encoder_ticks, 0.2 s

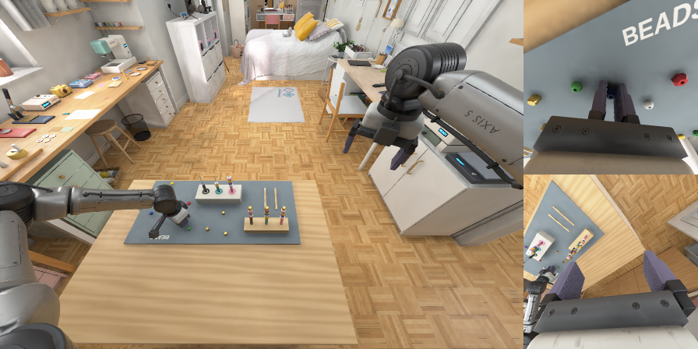R joints 111 5 -97 54 -70 98 -131, 624 -13 431, 0 0 -100, 0 -100 0, 94. L joints 69 86 -106 110 74 -56 29, 335 506 23, 0 0 -100, -1 100 0, 15. Torso joints 377. Base. Camera 227 41 704, 56 35 -75, 53 -85 0
3314,2106,939,2664,1257,3163,559,94,2832,3027,838,3294,2889,1414,2380,15,377,0,0,2048

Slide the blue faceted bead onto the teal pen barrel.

3314,2105,939,2663,1257,3163,559,94,2846,3039,854,3308,2900,1386,2351,12,377,0,0,2048
